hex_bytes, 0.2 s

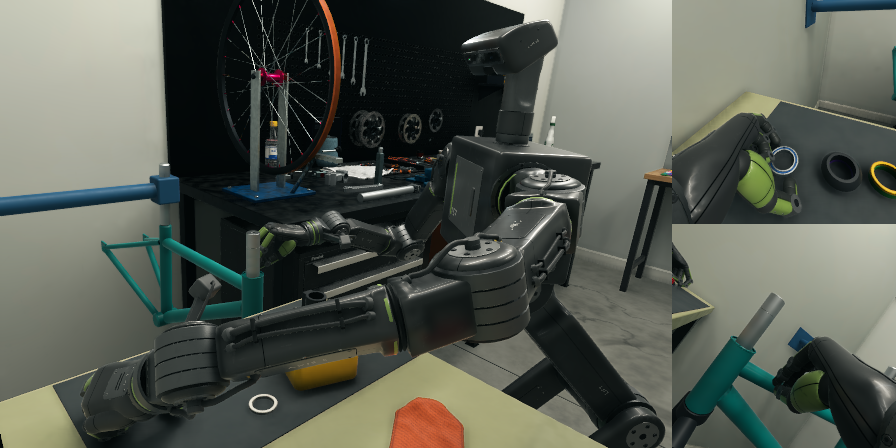R -156 397 982, -61 70 -38, -60 -72 -36, 0, tips 14 41 124, 21 51 126, 4 50 125, -12 51 122, -28 53 109. L -226 413 501, -1 85 53, 100 3 -4, 31, tips 16 -15 108, 16 -79 108, 6 -44 74, -10 -40 66, -21 -39 59. Base. Camera 414, 2 28 96, 100 -6 0

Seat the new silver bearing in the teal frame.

800800800800800800FFF800800800800800800800800800800800800800800800800800800800800800EE281479E7F981086C801800800800800800800800800800800800800
